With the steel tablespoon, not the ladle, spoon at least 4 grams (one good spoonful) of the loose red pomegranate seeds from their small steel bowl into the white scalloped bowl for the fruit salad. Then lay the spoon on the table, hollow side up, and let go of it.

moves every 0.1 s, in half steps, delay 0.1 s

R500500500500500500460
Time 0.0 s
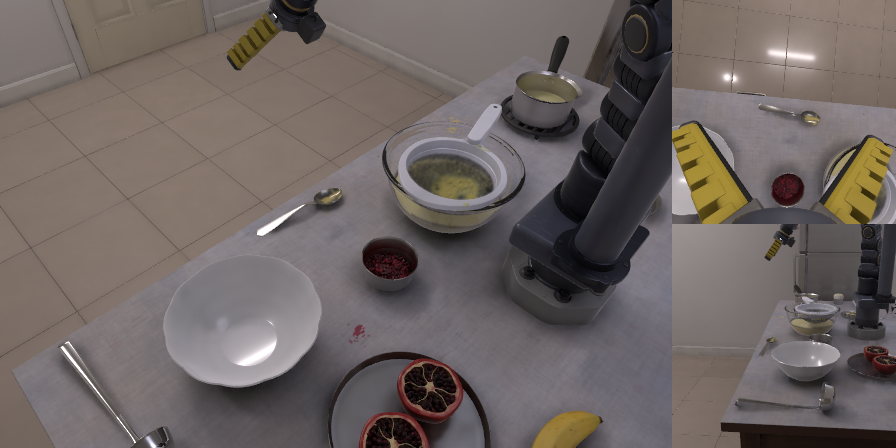C545 R483570405463583542571497570088e545508389

R501504501499504501460
R503508503494510505460
R504516507485522514464
R507524510478534520500
R507530510472542526500
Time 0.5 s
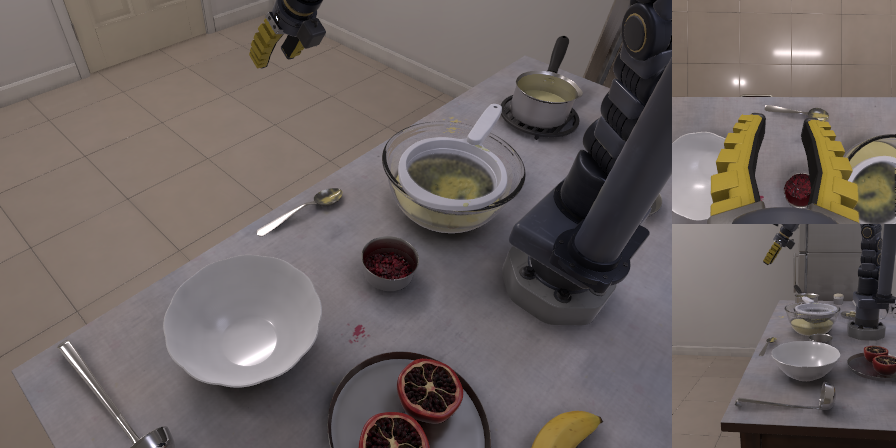C545 R484573406462583540579507561029e545508390

R507530510469546526500
R507530510468548527500
R505528512466548525500
R504526510465548524500
R504526507466548523500
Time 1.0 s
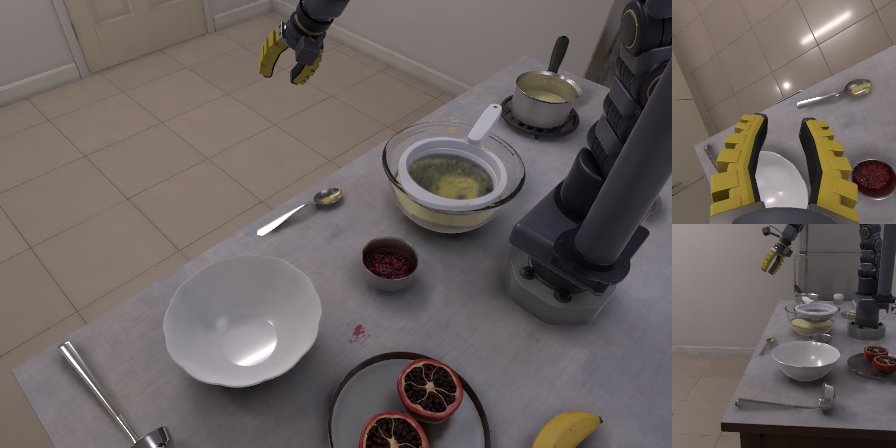C545 R485581409457584533590540516028e546510392

R507528507465550521500
R505526509464550520500
R505524509464548520500
R504522507464548517500
R504524507463548515500
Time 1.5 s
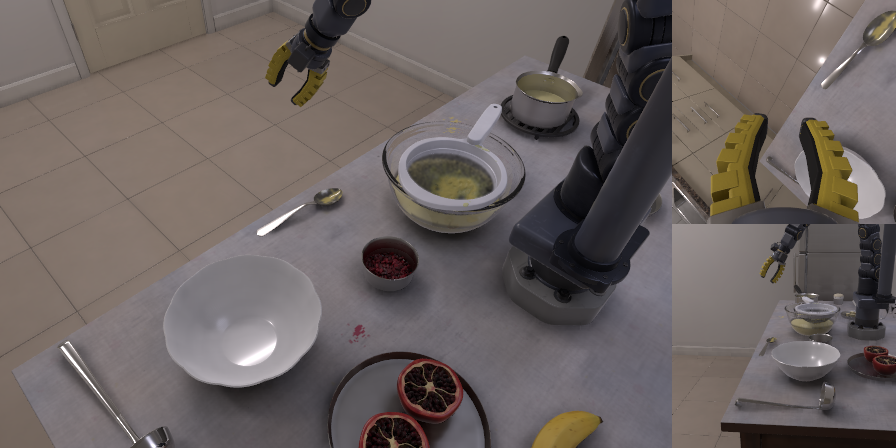C545 R487588411454585525575553461028e545512393

R503524506463550515500
R505526506463550513500
R504526504463548513500
R503526506463548510500
R503524506463550507500
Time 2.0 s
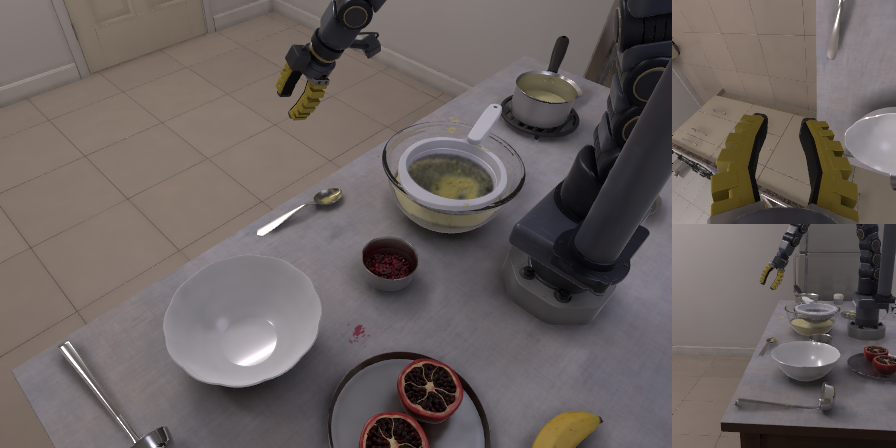C545 R487595413451586516540538417028e544515398

R503524506463550507500
R504524504463548507500
R503524506463550507500
R501524504462550505500
R501524504462550503500
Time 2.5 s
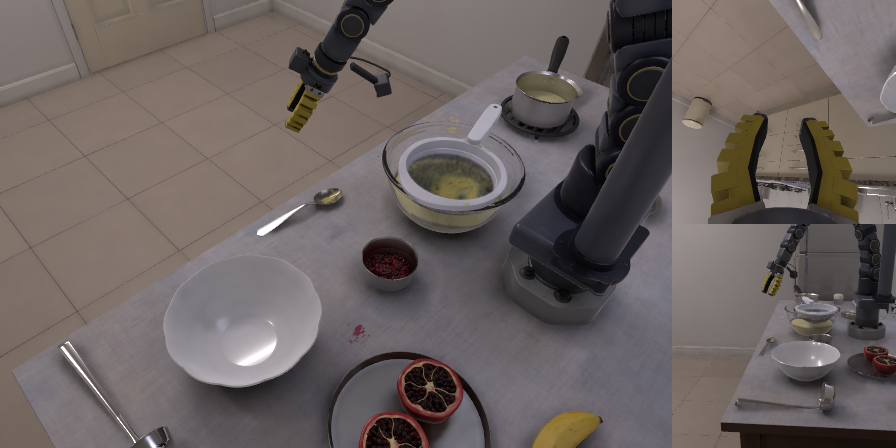C545 R488601415451587508494506400028e543520405

R503524506463550501500
R503524506462550500500
R503526503460550498500
R503526503462550497500
R501524504463550496500
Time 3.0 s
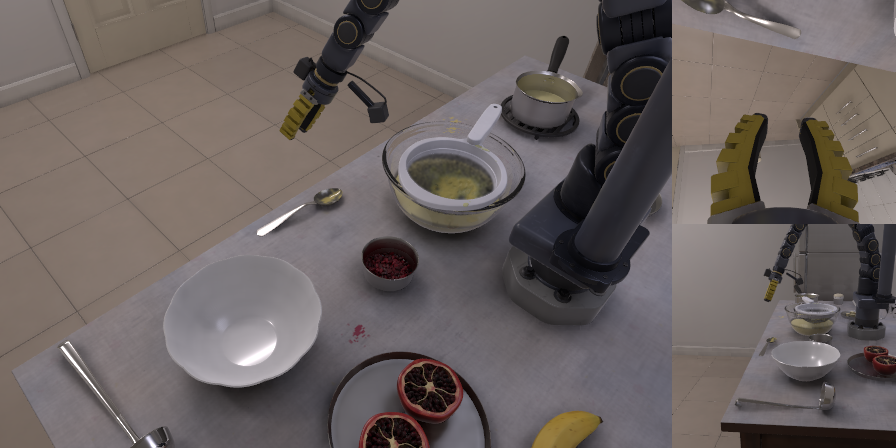C545 R489608416452588499449471419028e542525412

R500524503465550494500
R500526503465550494500
R500528503465550491500
R501528504464552490500
R500526503465552489500
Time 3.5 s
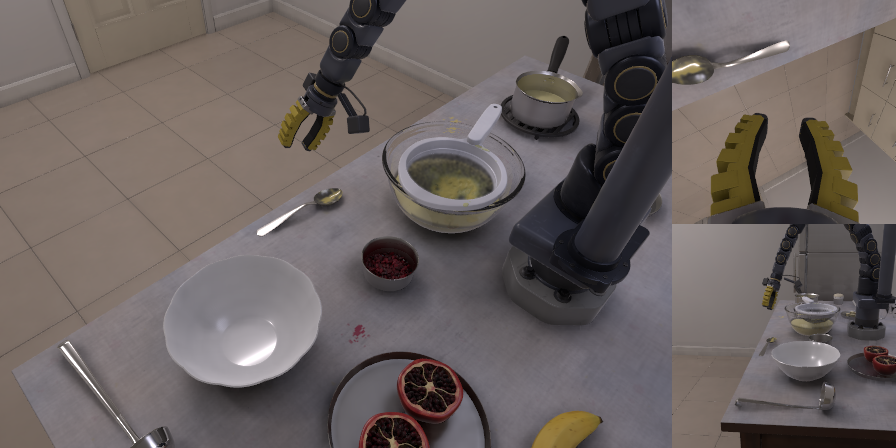C545 R489616417455589491418455464028e540531418

R500526503466552490500
R500528503467552487500
R500530503467550484500
R499530501468550486500
R499530501470552485500
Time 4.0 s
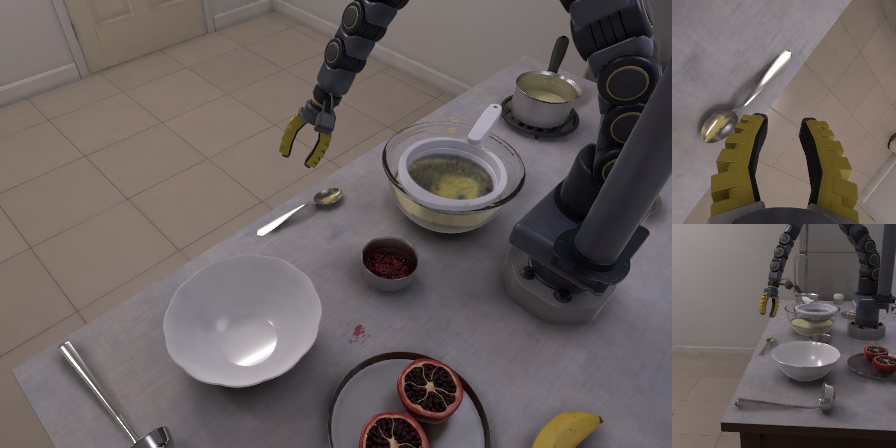C545 R489623418458589483410462522028e536537422

R497534500468552483500
R497534500470552482500
R494536500471552480500
R494542500473552479500
R492550497477540483500
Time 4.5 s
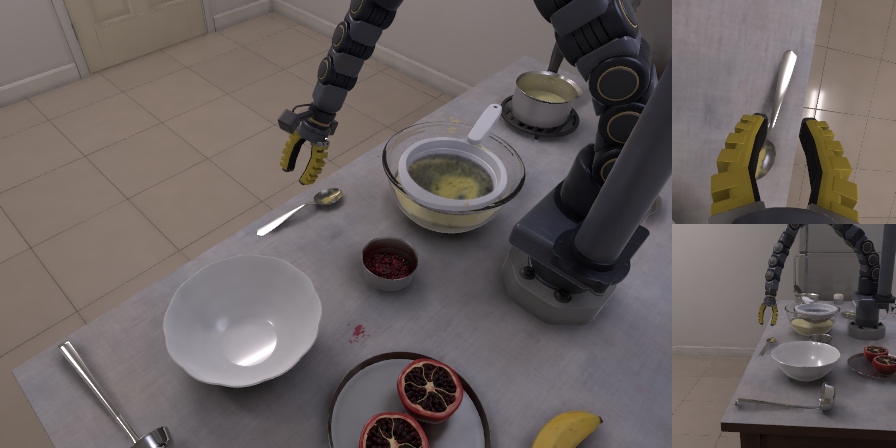C545 R488633418463590476429489570028e530544424

R488556492486522491500
R488550490496508496500
R490530493
R496514496
hold
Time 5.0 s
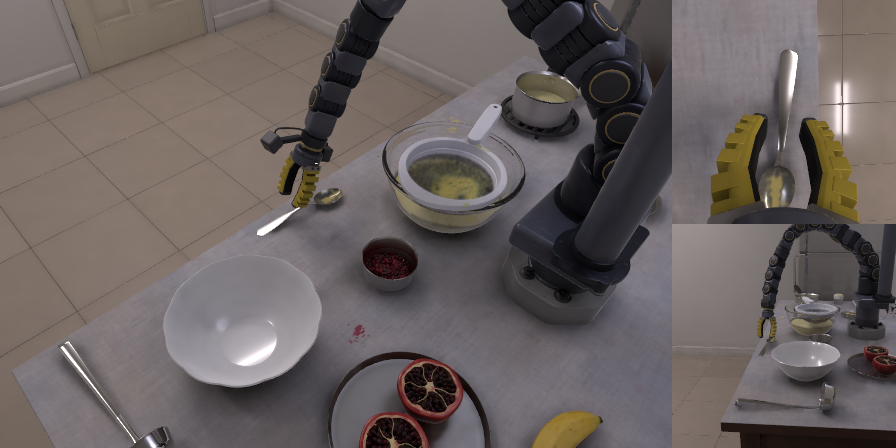C545 R485644416465590474440500580028e523555425

hold
R500504500
R496518498
R490530495
R486536494
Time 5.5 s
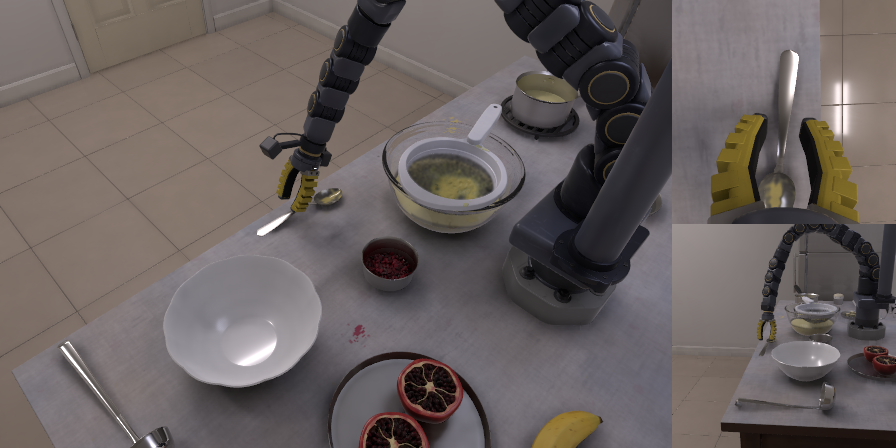C545 R484647416465590474440500580028e522557425

R488534492
R492526494
R493516495
hold
hold
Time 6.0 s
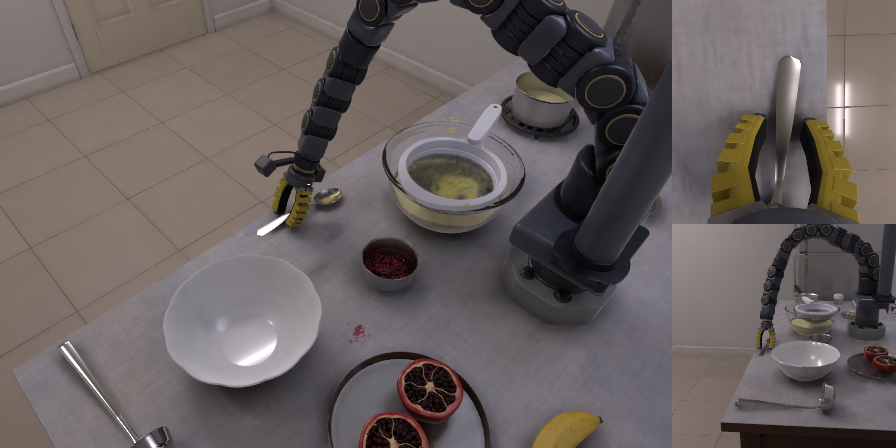C545 R482654414465590474440500580028e519565423

hold
hold
R500500500499500501472
hold
hold
hold
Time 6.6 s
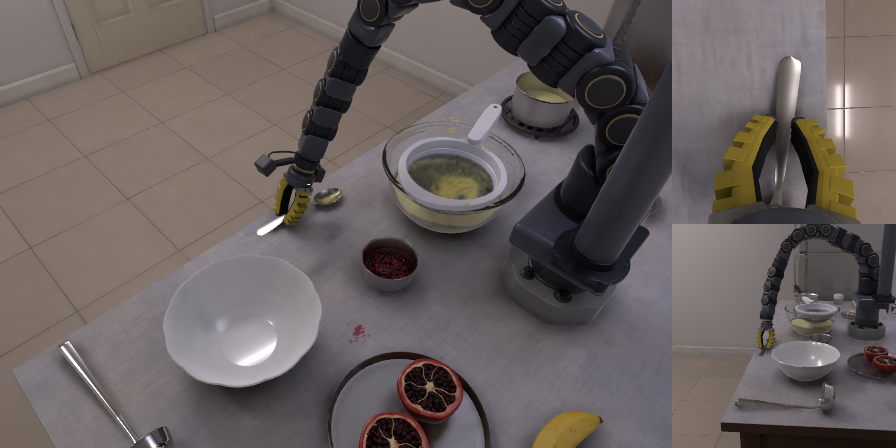C545 R482654414464590473440500580009e519565424

hold
hold
hold
R500502500
hold
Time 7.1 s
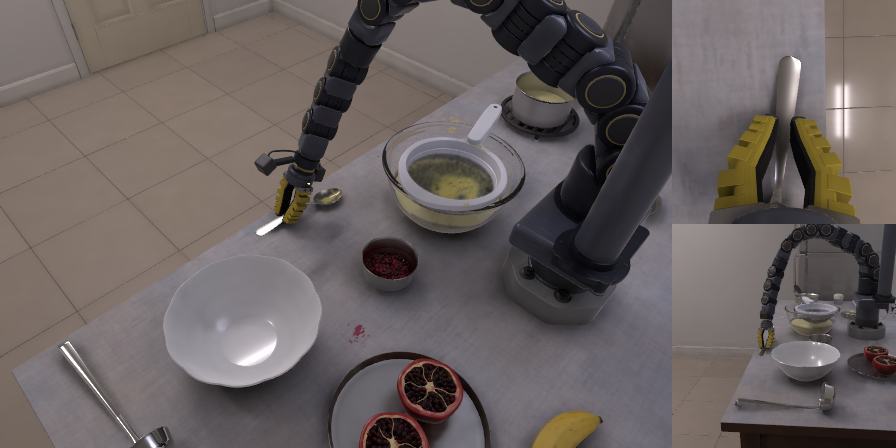C545 R482654414464590473440500580006e519565424

hold
R500500500
hold
hold
R500494497
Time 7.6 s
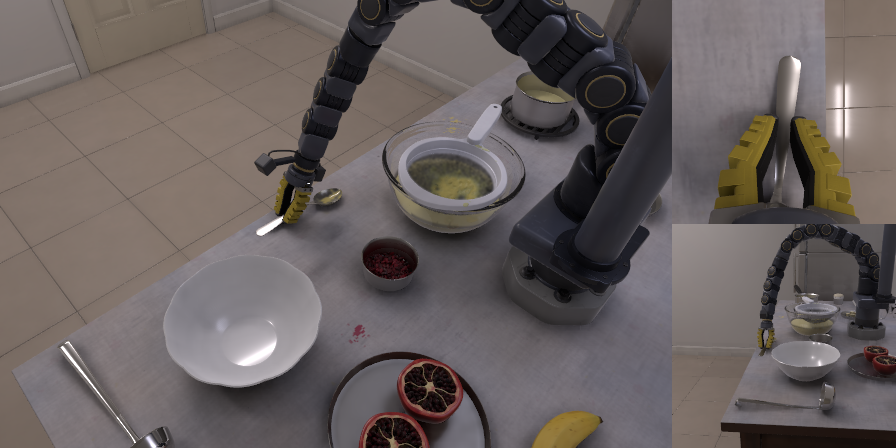C545 R482654414465590473440500580006e519565424

R503486494499498501500
R509470486496490504500
R520454471494482508500
R535444449488470514500
R550438433482460516500
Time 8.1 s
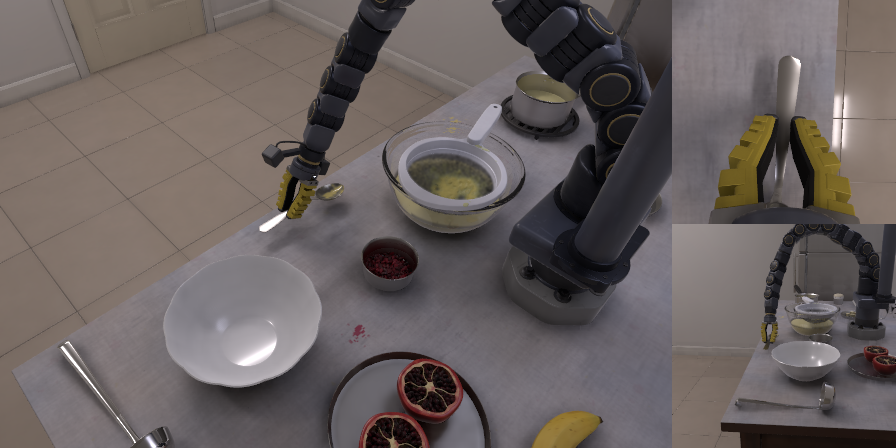C545 R485646409463587467433500574006e523560424

R558438427478454517500
R565442426474450516500
R571448432473448514500
R576450435471446513500
R576452441471446510500
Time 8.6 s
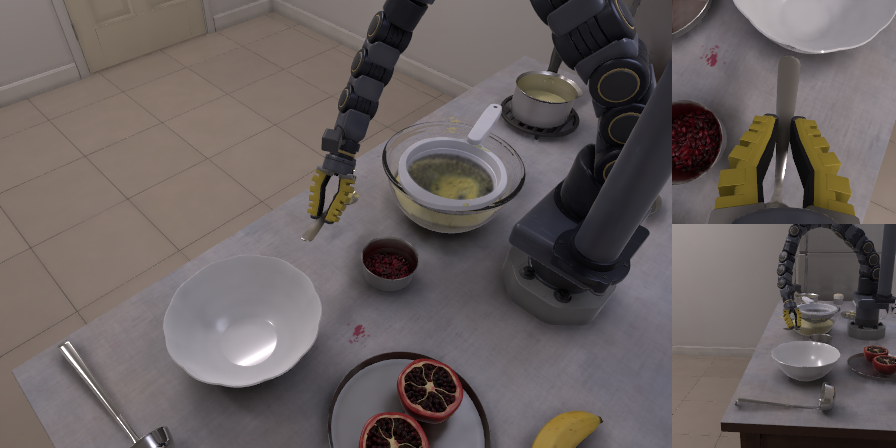C545 R502630390473571435407499538006e535552429

R574456448470446506500e507500507
R574462454467446503500e494506503
R573464458467446500500e480508494
R567468463468446497500
R562472467469446496500
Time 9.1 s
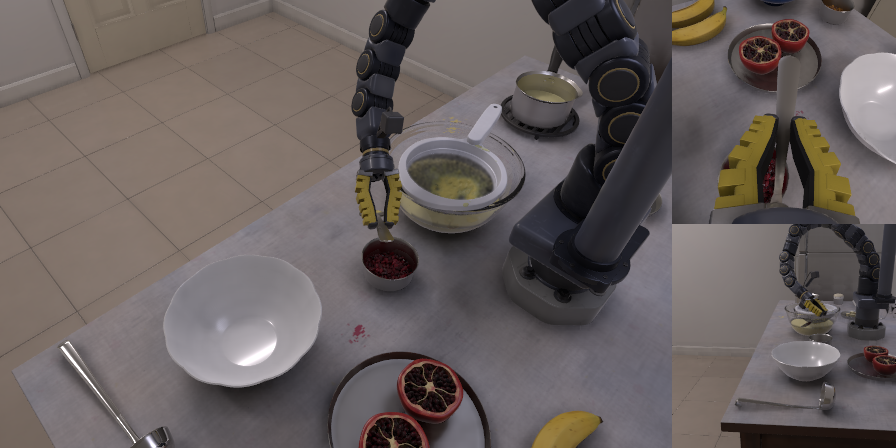C545 R521619376509548413401498489006e536552430

R558478468471448492500
R552484468472448488500
R544498471474452486500
R534510475478460488500
R521516481488476492500
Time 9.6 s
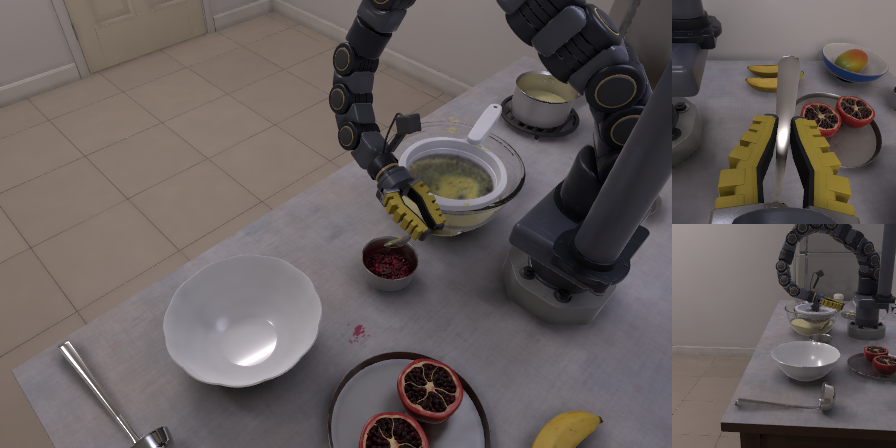C545 R535616368553522418416498445006e522558420

R507514490
R502508496500498500500
hold
hold
hold
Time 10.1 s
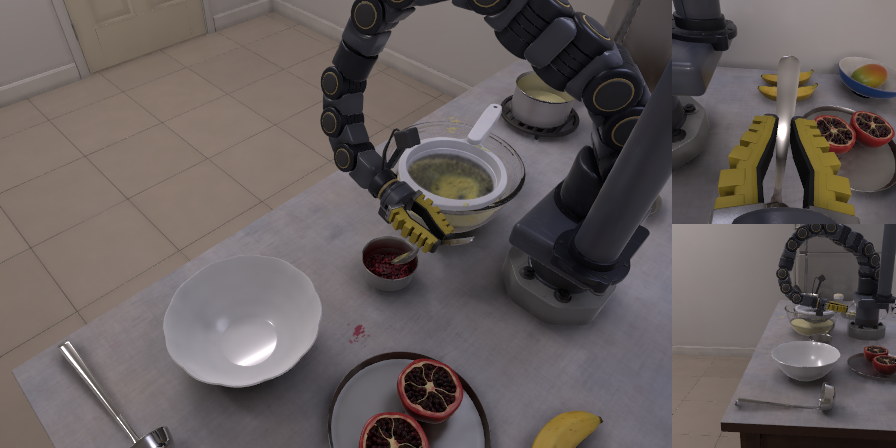C545 R537618365560518422421497439006e517564414

R500524500503500500500
R499544501506500500500
R499546501
R499534501
R496524504
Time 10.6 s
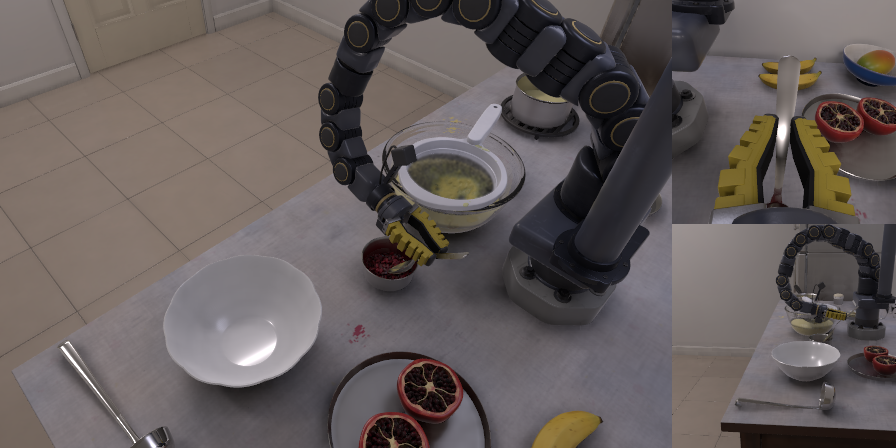C545 R536626366560520423421499439006e515569413

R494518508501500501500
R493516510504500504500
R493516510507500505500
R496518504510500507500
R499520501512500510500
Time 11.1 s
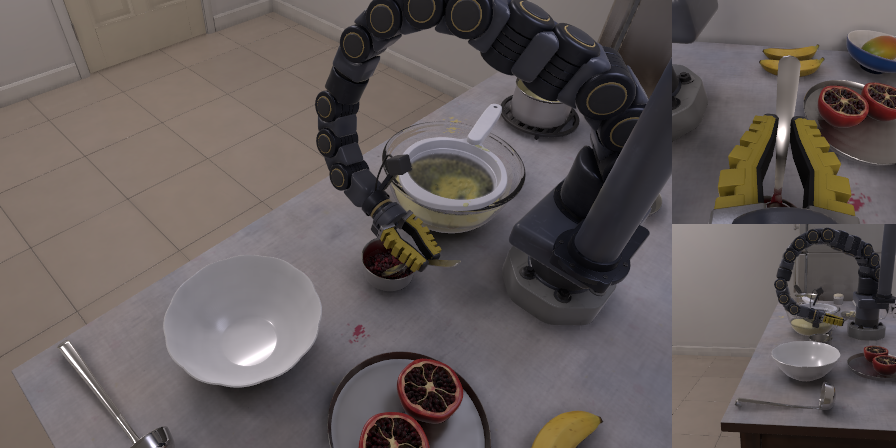C545 R535632368559524423421499439006e513573414

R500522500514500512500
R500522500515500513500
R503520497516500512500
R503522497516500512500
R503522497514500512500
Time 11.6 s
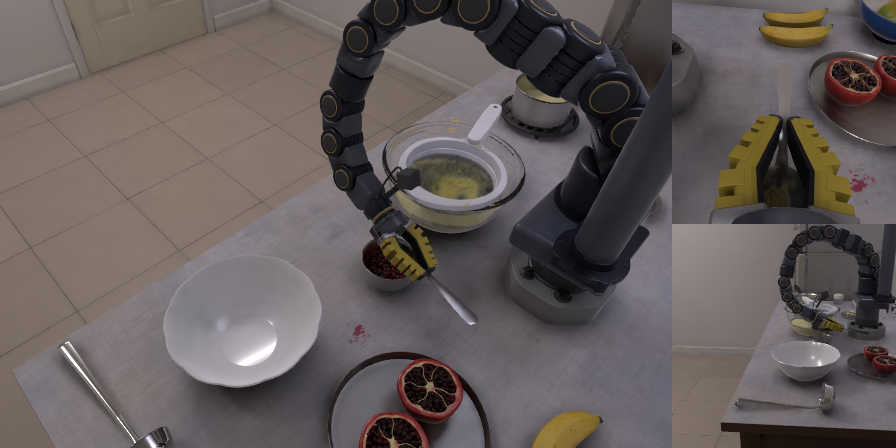C545 R535637367556541428421499439001e514570412

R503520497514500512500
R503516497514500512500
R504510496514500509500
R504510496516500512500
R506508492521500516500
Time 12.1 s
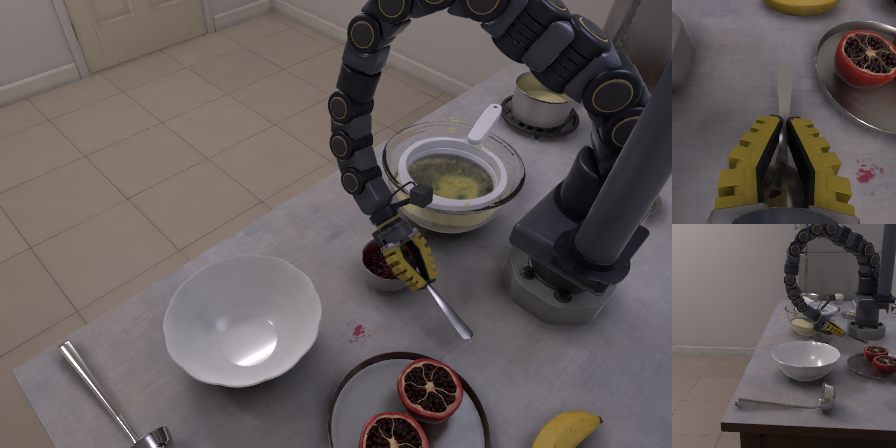C545 R536642367551556434421499438001e515567409

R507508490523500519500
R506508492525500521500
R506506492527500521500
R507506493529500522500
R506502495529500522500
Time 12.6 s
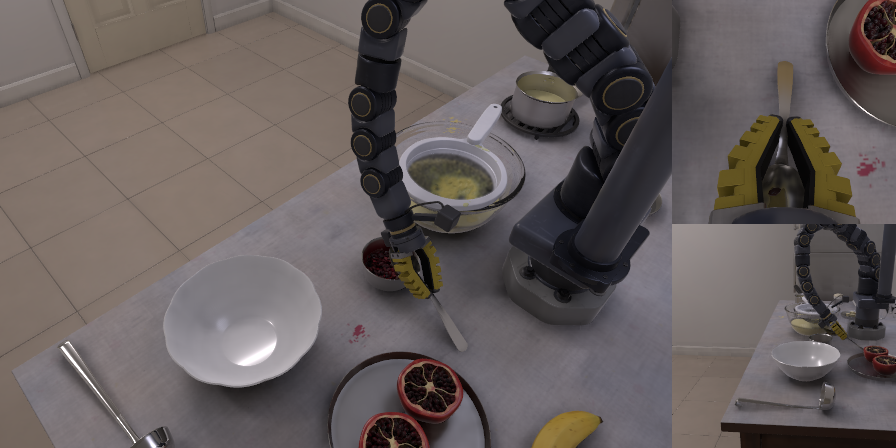C545 R538644364538578450421499438001e519559402

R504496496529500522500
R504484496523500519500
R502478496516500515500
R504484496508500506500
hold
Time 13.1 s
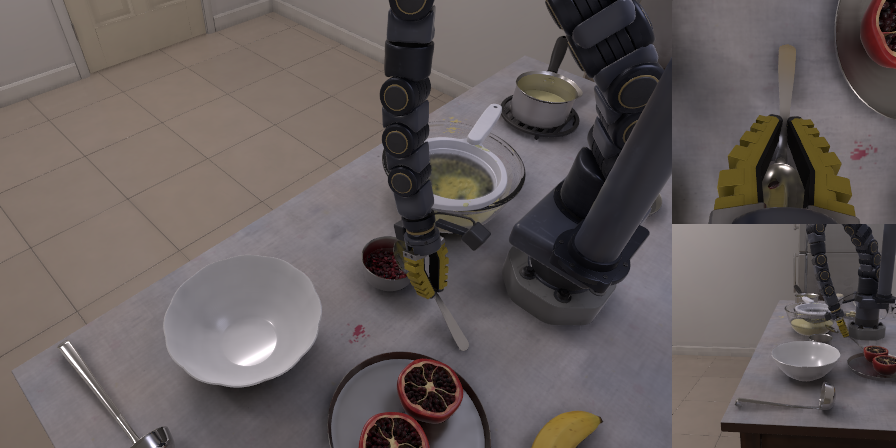C545 R539641363524591467422499438001e524548390

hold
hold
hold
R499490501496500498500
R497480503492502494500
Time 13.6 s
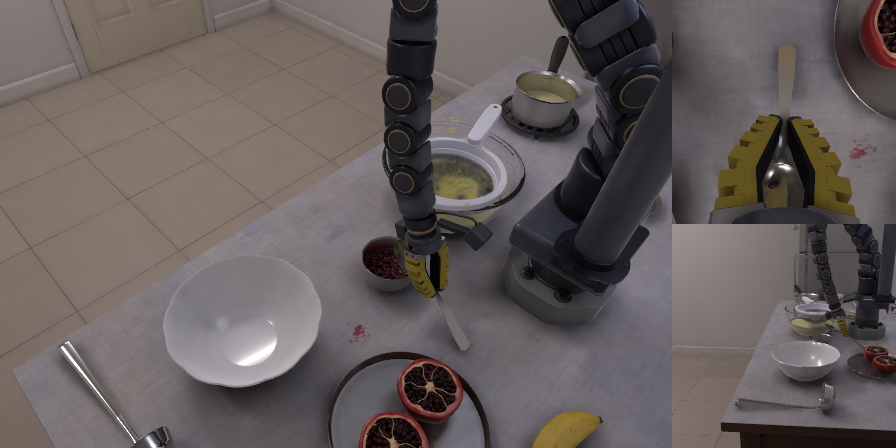C545 R539640363525591467421499438001e525547389

R485470511485510487500
R474460522478516482500
R460462537477524483500
R446470550477530486500
R435478562477536486500
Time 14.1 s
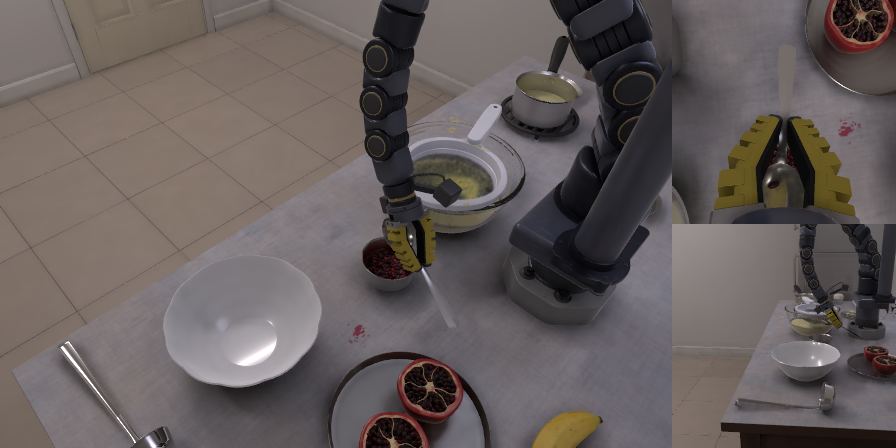C545 R532631369529581448413499450001e526544401

R425486575478540488500
R422498583479540492500
R421510586482538495500
R424526586486534497500
R429540582487530498500
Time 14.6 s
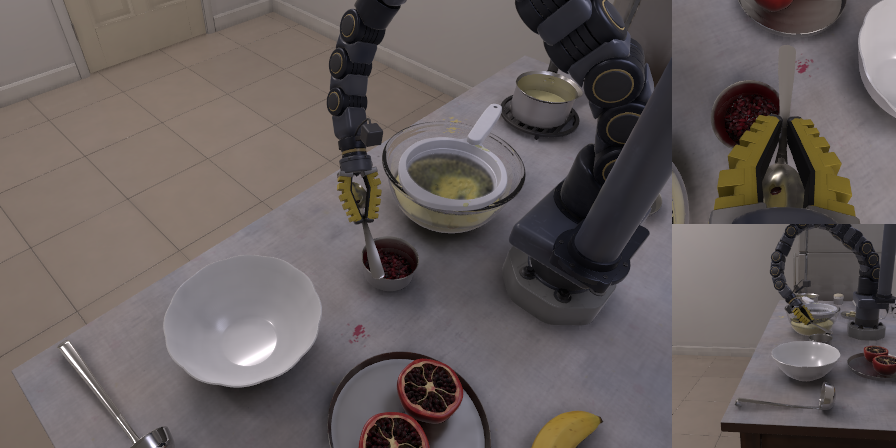C545 R512630391512566426401500484001e526551425

R442560570489524500500
R455576555493520501500
R472574531497512500500
R488560511
R497544503500502500500
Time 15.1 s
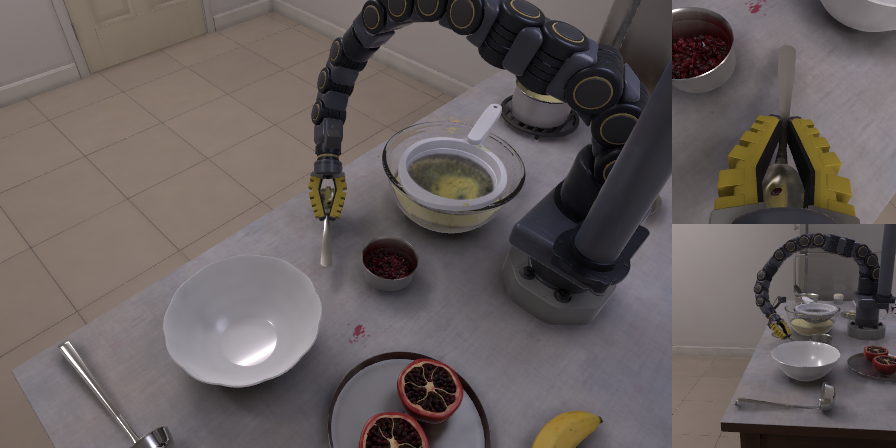C545 R500647406499560420400501501001e522573436

R500530500
R500516500
R499508499
hold
hold
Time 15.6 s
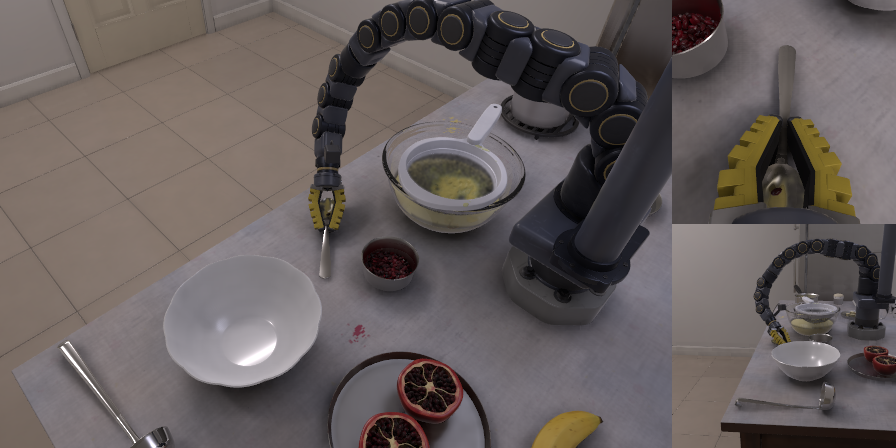C545 R500653406499561420400500502001e521580436

hold
R500500500500500500520
hold
hold
hold
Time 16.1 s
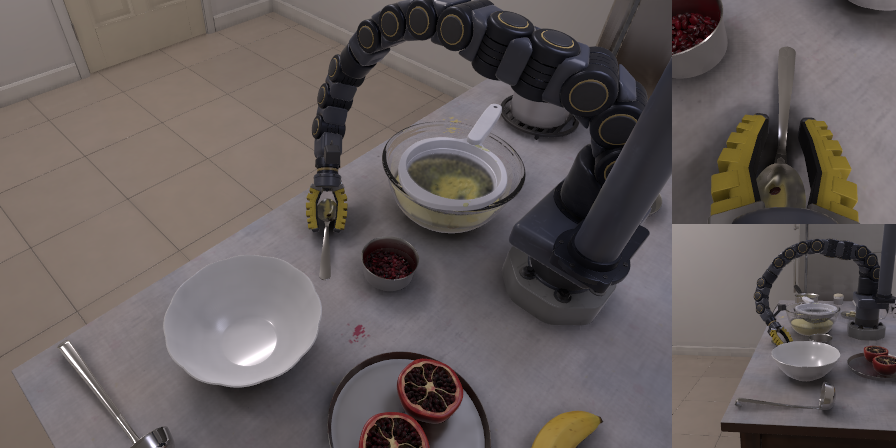C545 R500653406499561420400500502028e521580436

hold
hold
hold
hold
hold
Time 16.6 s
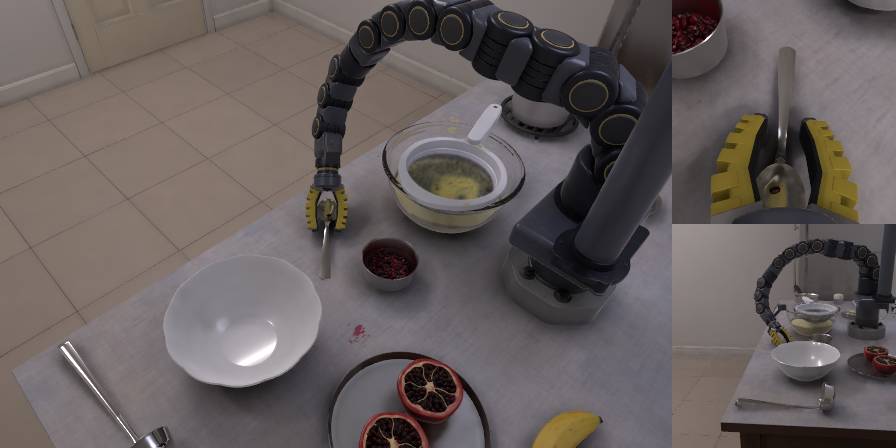C545 R500653406499561420400500502028e521580436

hold
hold
hold
hold
hold
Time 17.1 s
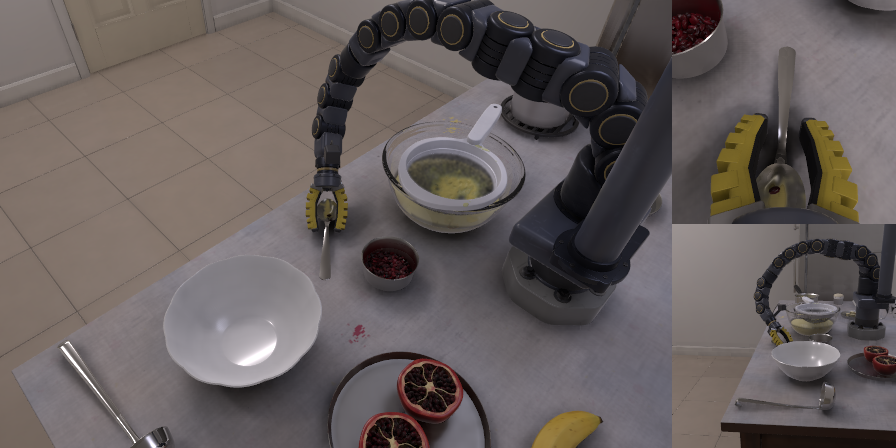C545 R500653406499561420400500502028e521580436

hold
hold
hold
hold
hold
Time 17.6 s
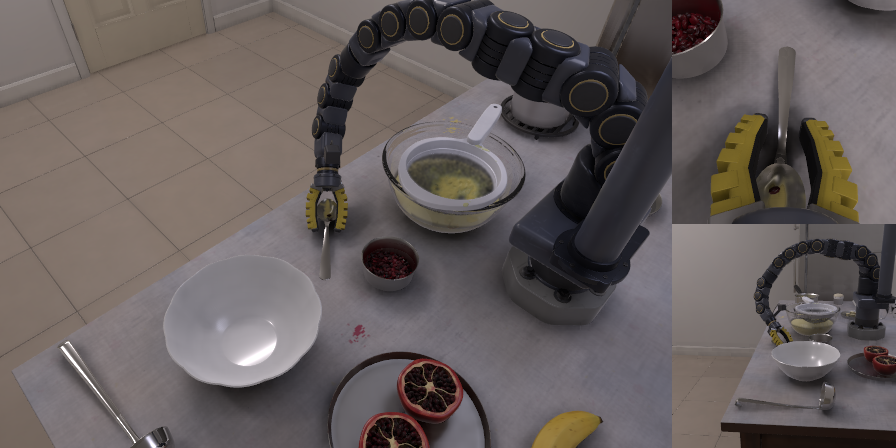C545 R500653406499561420400500502028e521580436

hold
hold
hold
hold
hold
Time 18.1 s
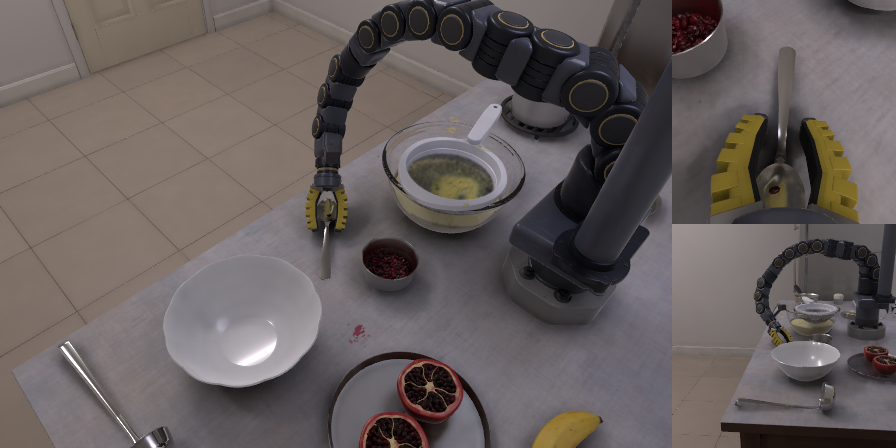C545 R500653406499561420400500502028e521580436

hold
hold
hold
hold
hold
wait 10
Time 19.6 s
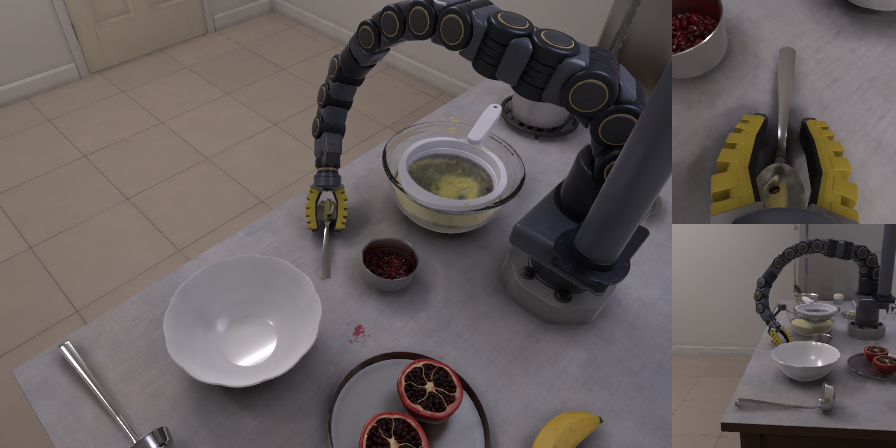C545 R500653406499561420400500502028e521580436

hold
R500480497
R500464494503500500500
R499464487517500501500
R502474482528498498500
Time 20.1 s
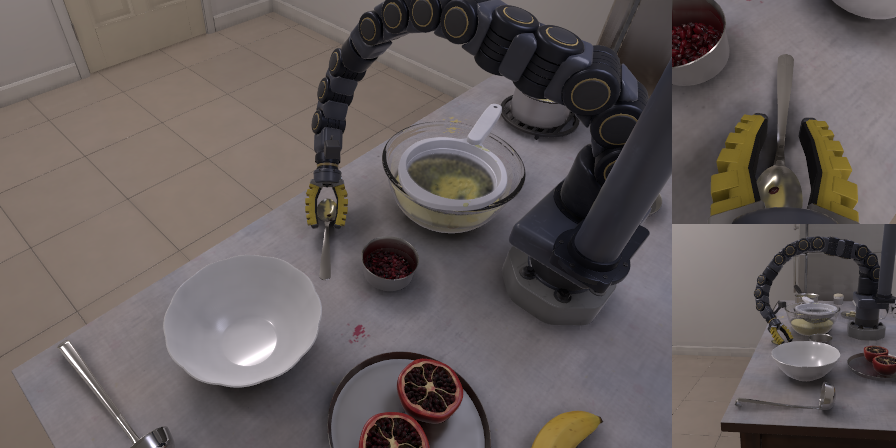C545 R500649406498561421400500502028e521576436

R501482480533498500500
R501492480535500500500
R501498483535500500500
R501502486534500501500
R500506489527500500500
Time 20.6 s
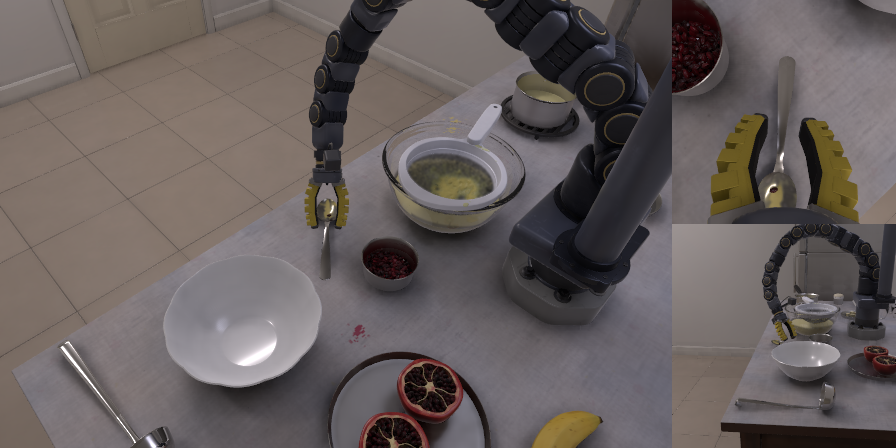C545 R500645401499582443400500502028e520560426

R499506493521498499500
R500502497
R501500499503500500500
hold
hold
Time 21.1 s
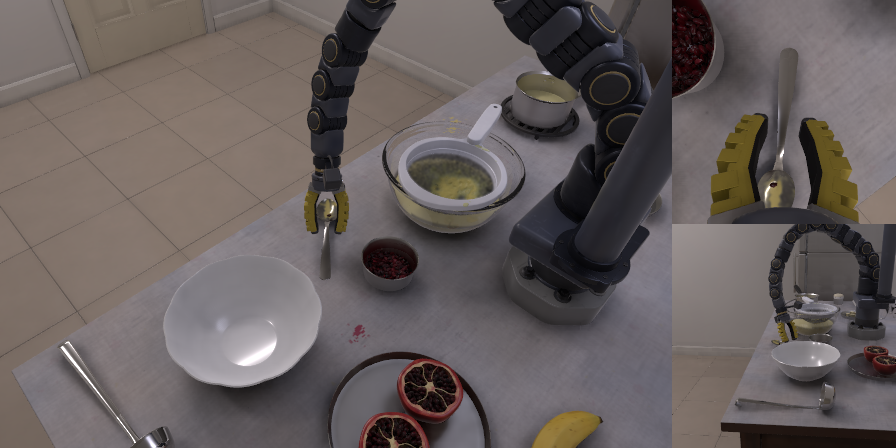C545 R500646399499590456400500501028e518556418

R499514493
R499526487
R499530484
R499530484
R500524489
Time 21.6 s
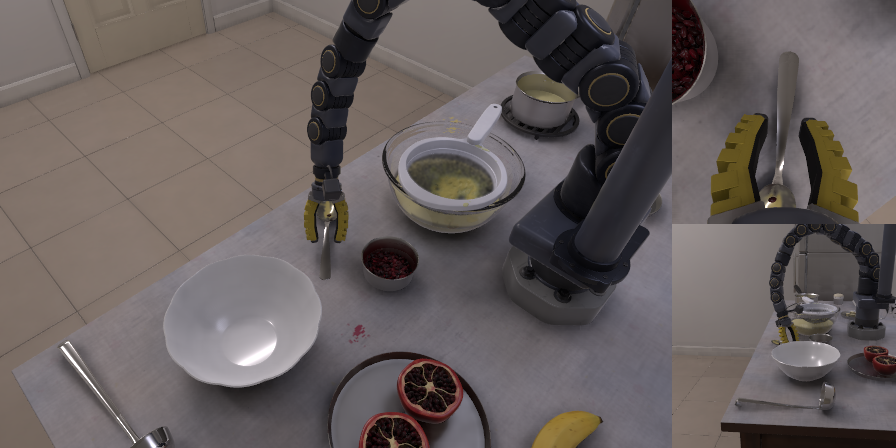C545 R500650397499590456400500501028e517560417

R502516493
hold
hold
hold
R500500500500500500472
hold
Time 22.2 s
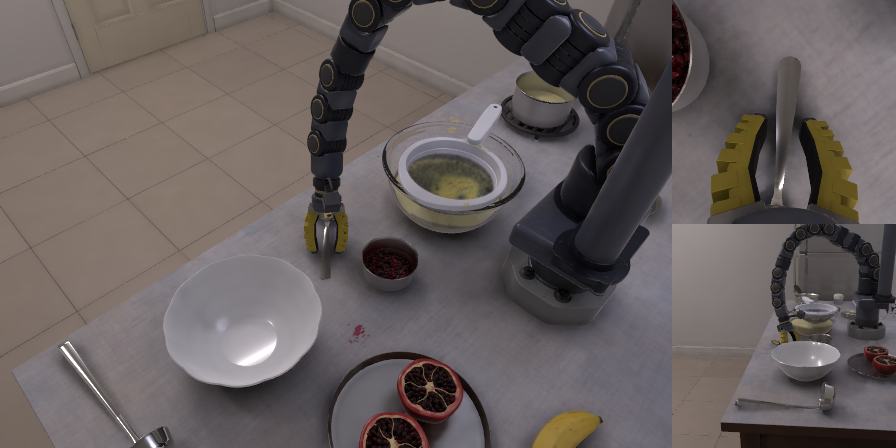C545 R500654395499590456400500501028e516563416

hold
hold
hold
hold
hold
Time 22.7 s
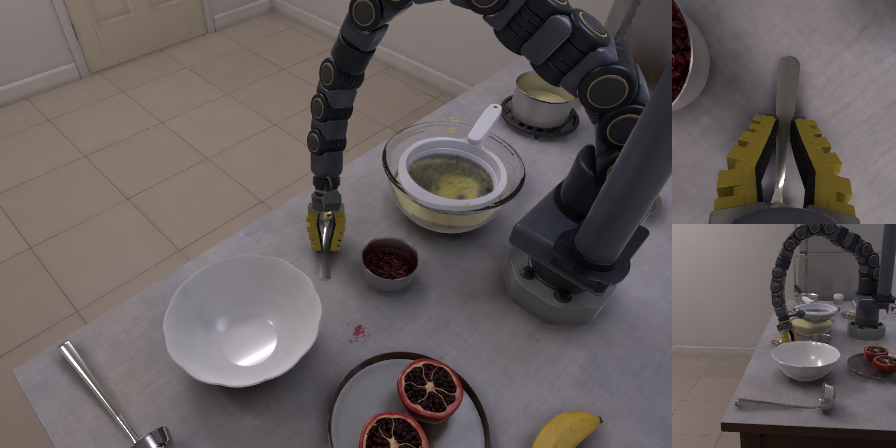C545 R500654395499590456400500501007e516563416

R500502497
hold
R500500500
R500500500
hold
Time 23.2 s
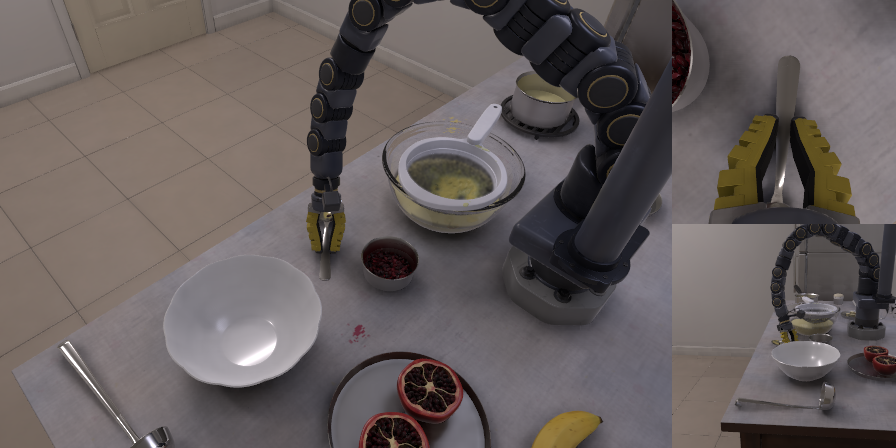C545 R500654395499590456400500501006e516563416

hold
R500494500497500500500
R503484497496498501500
R512462492492494500500
R523444484486488499500
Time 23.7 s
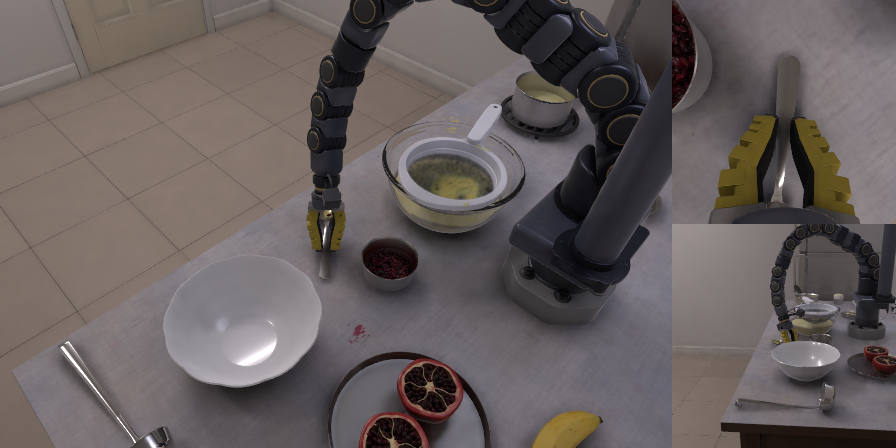C545 R500652395499589455400499500006e517562417

R544430471480480499500
R563426456475470499500
R577432448473464497500
R584438444472460493500
R586444446471456492500
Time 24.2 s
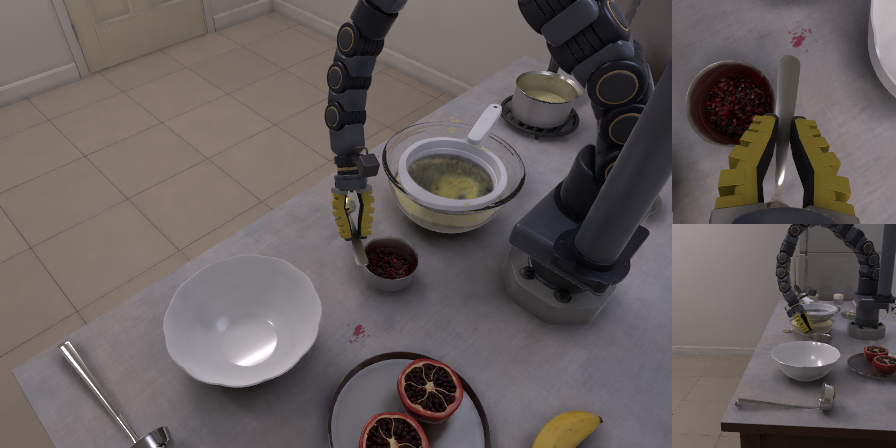C545 R513635385512579440402498479006e524550418

R589446446467454487500
R586452451464454482500
R577460457463454477500
R557474464463462474500
R536488475464472473500
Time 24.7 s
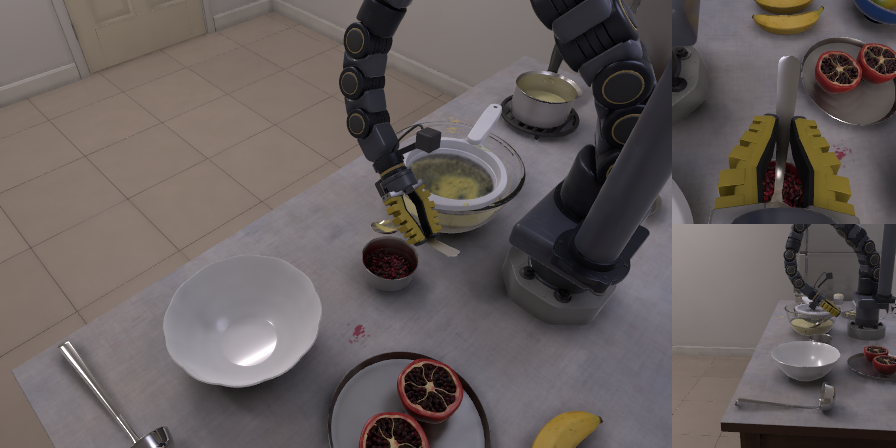C545 R536621371548554431419498442006e524548412

R518500487474484478500
R507506496485494487500
hold
R500502500499500499500
hold
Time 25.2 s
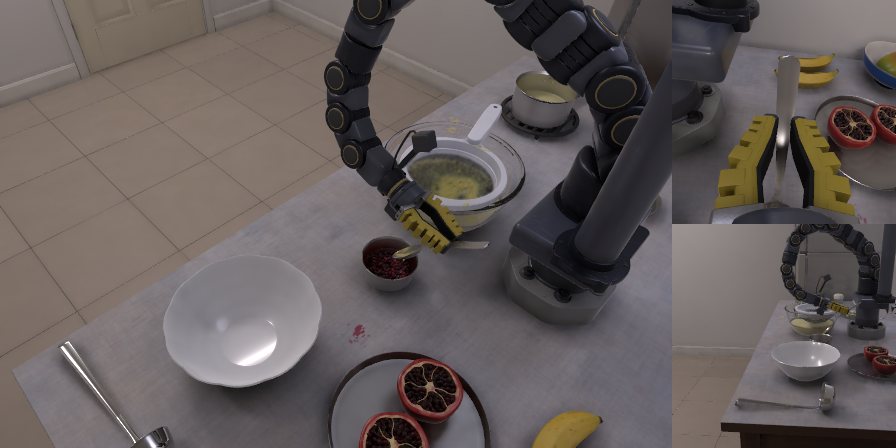C545 R541621367564531430427497432006e517559411

hold
R499520499502496496500
R497538497503494494500
R499540499502496496500
R500534500
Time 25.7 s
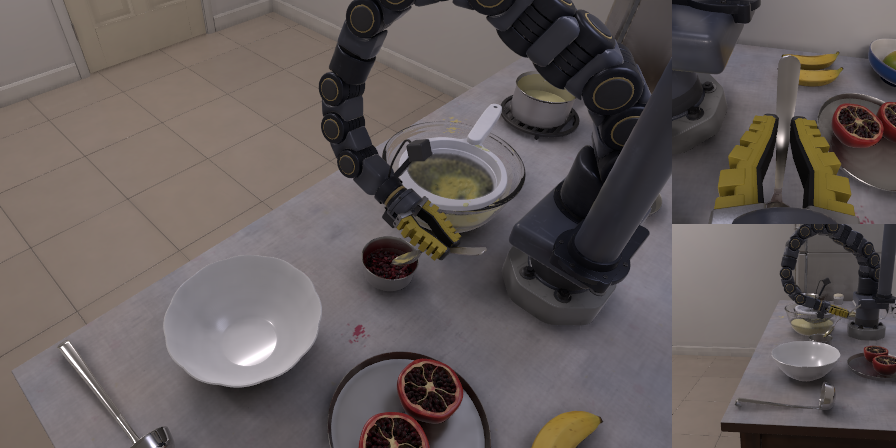C545 R541625367567530432429499430006e514563409

R497524503501500501500
R493516507503500503500
R491514508503500503500
R493514507503500503500
R494514505504500504500
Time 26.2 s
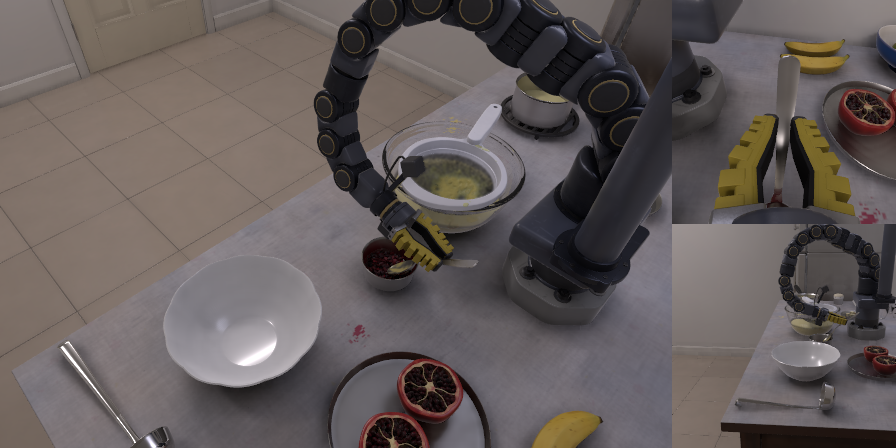C545 R539631368567531432429500430006e512569409

R495514507504500504500
hold
R500504500
hold
R500500500
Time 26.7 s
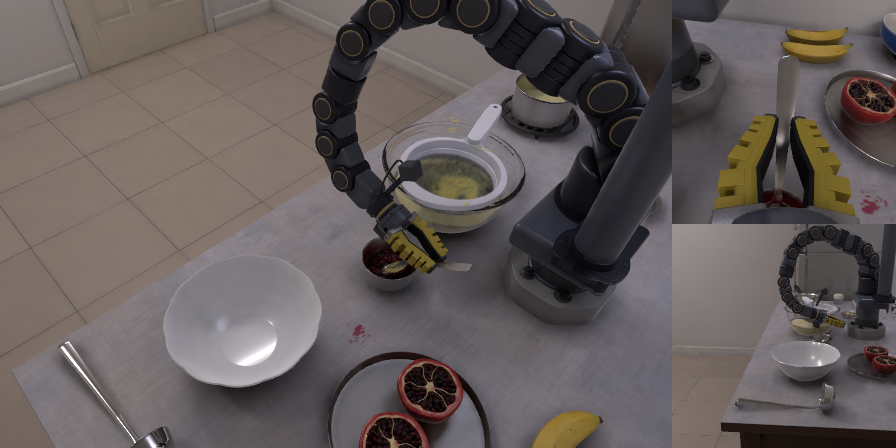C545 R538634369566534433429500430006e512570409

hold
hold
hold
hold
hold
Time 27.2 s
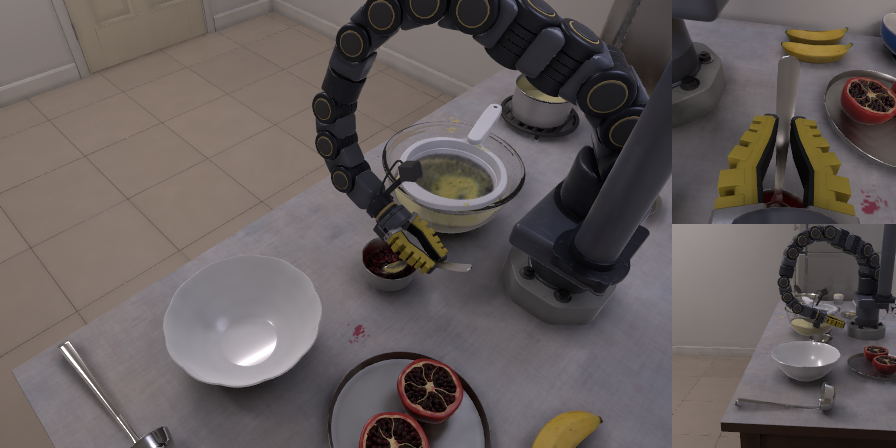C545 R538634369566534433429500430006e512570409

hold
R499508501504500502500
R496514504506500503500
R497518503507500507500
R500518500509500510500
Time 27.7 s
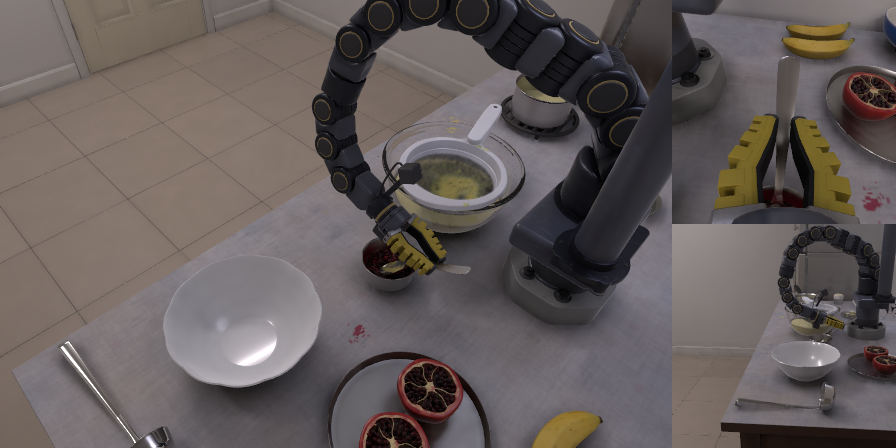C545 R538635370566536434429500430006e511570409

R501520499509500510500
R501520499511500512500
R501516499512500513500
R504510496512500513500
R506510495515500513500
